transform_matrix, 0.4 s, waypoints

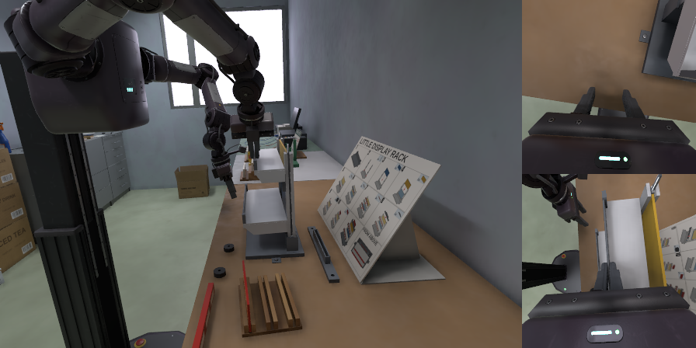R 451 -8 254, 2 49 -87, 100 -1 2, 3. L 362 219 63, 26 2 -97, 9 -100 0, 50. Base. Camera 453 -821 416, 2 96 -26, 100 -3 -5
right matrix: -0.001 1.000 0.023 0.451 0.871 -0.010 0.491 -0.008 0.491 0.020 -0.871 0.254; gripper: 0.003
left matrix: 0.963 0.086 0.257 0.362 0.083 -0.996 0.024 0.219 0.258 -0.002 -0.966 0.063; gripper: 0.050
base: 0.000 0.000 0.000

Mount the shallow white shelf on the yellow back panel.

right matrix: -0.001 1.000 0.025 0.452 0.871 -0.011 0.491 -0.007 0.491 0.022 -0.871 0.245; gripper: 0.000
left matrix: 0.963 0.086 0.257 0.362 0.083 -0.996 0.025 0.220 0.258 -0.003 -0.966 0.063
